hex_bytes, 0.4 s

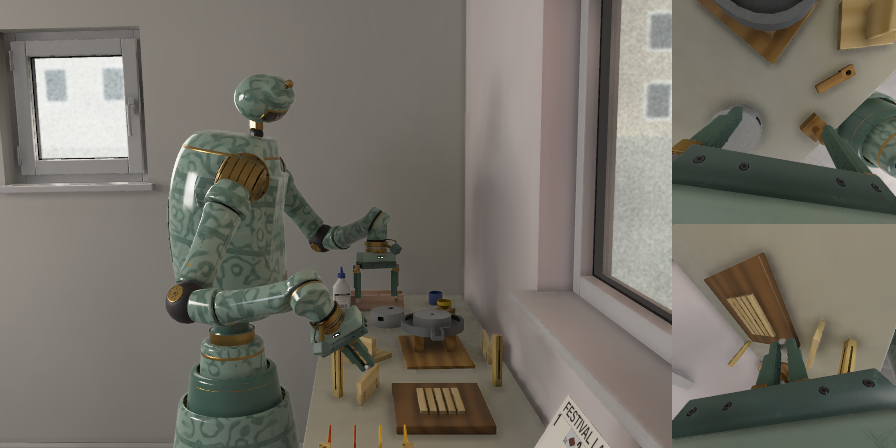R 52 480 1353, 56 79 27, -83 53 17, 11. L 109 474 1929, -2 99 -12, -90 -7 -43, 110. Base. Camera 597, 0 14 99, 100 2 0

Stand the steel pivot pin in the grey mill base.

43D59797E8AC8F83BCFFF54051E8EE7D289FD76000800800800
